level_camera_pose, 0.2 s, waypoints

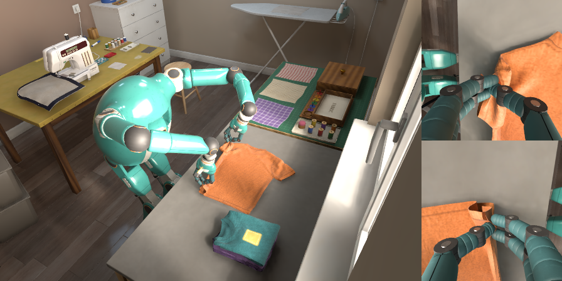R -83 1006 961, -18 98 11, -84 -21 50, 0, tips 0 -4 142, 12 7 145, -12 6 145. L 54 1002 1253, -37 91 18, 82 41 -41, 0, tips 0 3 143, 12 1 142, -12 -8 146. Base. Camera 1066, -3 62 78, 100 5 0
R479751490482598511416479550000t500500500i500500500m500500500 L513751563463591518582541459000t500500500i500500500m500500500 B500500500

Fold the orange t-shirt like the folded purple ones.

R480752490478597512417475549000t500514493i500486494m500487494 L519751560460589522578546458000t500485492i500507496m500516493
